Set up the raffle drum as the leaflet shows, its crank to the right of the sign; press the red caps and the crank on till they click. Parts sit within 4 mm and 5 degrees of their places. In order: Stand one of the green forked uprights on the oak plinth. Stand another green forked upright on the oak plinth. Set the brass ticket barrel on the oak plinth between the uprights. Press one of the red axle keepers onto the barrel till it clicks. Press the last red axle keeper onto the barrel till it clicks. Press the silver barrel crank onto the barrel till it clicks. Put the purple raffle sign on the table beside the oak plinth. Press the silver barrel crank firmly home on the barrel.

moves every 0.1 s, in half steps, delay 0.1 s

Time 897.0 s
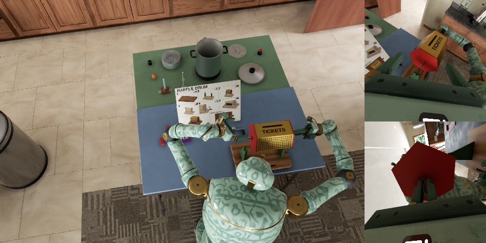C562 R632867427401499486499600500010e690868362 L558833419581548532543486411110e468858424

hold
R499494498
hold
hold
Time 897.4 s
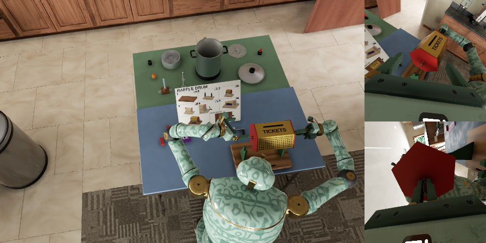C562 R633867427401499486499600500010e690868362 L559833419582548532543486411110e468858424

hold
R497512500
R494528502
R494544505
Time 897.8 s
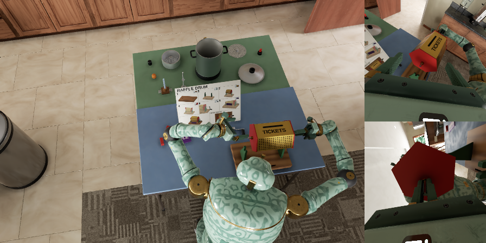C562 R632871427401499486499600500010e690870363 L559833419582548532543486411110e468858424

R494550505
R496556501
R497552500
R499546498
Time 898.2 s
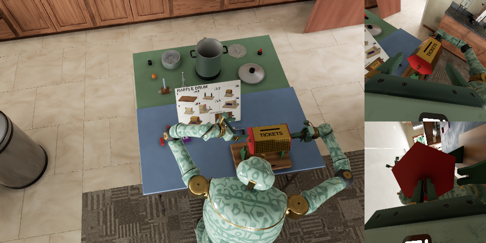C562 R631883428401499486499600500010e689875364 L559833419582548532543486411110e468858424

R498538497
R498532497
R498522497
R499510498
